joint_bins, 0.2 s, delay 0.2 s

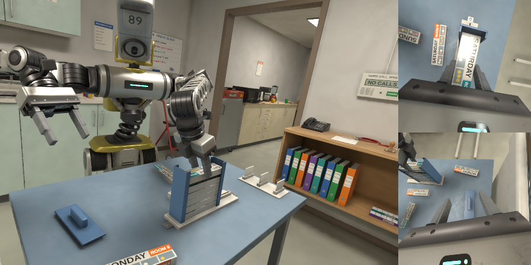R joints 119 89 -109 130 -94 55 16, 431 -279 1067, 62 33 -72, 47 -88 0, 66. L joints 100 -14 -121 37 -72 100 144, 535 35 980, -6 42 -90, 99 16 1, 41. Torso joints 418. Base. Camera 989 -334 1232, -77 59 -24, 57 81 13

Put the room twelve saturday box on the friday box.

128 128 128 128 128 128 128 153 128 128 128 128 128 128 128 79 128 128 128 128
